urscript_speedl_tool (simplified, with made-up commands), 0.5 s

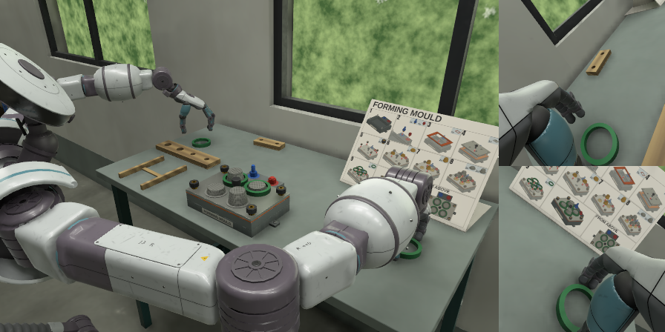R 387 630 810, 0 100 0, 69 0 72, 92, tips 21 2 153, 34 114 154, 10 114 155. L -243 576 1566, 1 100 0, -96 1 -29, 91, tips 21 -2 153, 34 -114 155, 9 -114 155. Base. Camera 1511, -1 44 90, 100 3 0

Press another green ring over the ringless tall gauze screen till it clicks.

right: speedl(in_tool([0.000, 0.000, 0.002, 0.00, 0.00, 0.00]), a=5)
right: rq_move(125)
right: set_thumb([0.000, 0.029, 0.000])
right: set_index([0.000, -0.030, 0.000])
right: set_middle([-0.001, -0.029, 0.000])
left: speedl(in_tool([0.000, 0.000, 0.000, 0.00, 0.00, 0.00]), a=5)
left: rq_move(58)
left: set_thumb([0.000, 0.000, 0.000])
left: set_index([0.000, 0.000, 0.000])
left: set_middle([0.000, 0.000, 0.000])
set_base([0.000, 0.000, 0.000])
